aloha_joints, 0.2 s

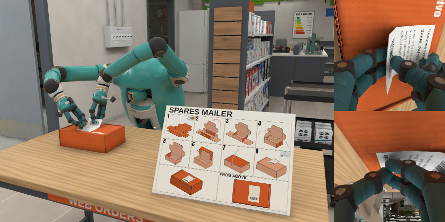R joints 109 59 -79 77 131 -57 -150, 615 -54 106, 3 68 -73, -100 1 -2, 0, tips 0 -5 144, 12 3 146, -12 3 146. L joints 147 35 -111 103 -93 59 99, 536 -35 107, 47 -1 -88, 88 -1 47, 0, tips 0 9 146, 12 -5 146, -12 -6 147. Torso joints 380. Base. Camera 1716 855 501, -89 -39 -24, -39 92 -1
[2.565, 0.615, -1.934, 1.796, -1.619, 1.037, 1.724, 0.00, 0.000, 0.009, 0.146, 0.012, -0.005, 0.146, -0.012, -0.006, 0.147, 1.908, 1.027, -1.379, 1.343, 2.281, -1.002, -2.610, 0.00, 0.000, -0.005, 0.144, 0.012, 0.003, 0.146, -0.012, 0.003, 0.146, 0.380, 0.000, 0.000, 0.000]

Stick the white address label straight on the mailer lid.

[2.565, 0.616, -1.933, 1.795, -1.617, 1.037, 1.722, 0.02, 0.000, 0.012, 0.146, 0.012, -0.008, 0.146, -0.012, -0.009, 0.147, 1.904, 1.024, -1.381, 1.338, 2.278, -1.002, -2.614, 0.00, 0.000, -0.004, 0.144, 0.012, 0.003, 0.146, -0.012, 0.003, 0.146, 0.380, 0.000, 0.000, 0.000]
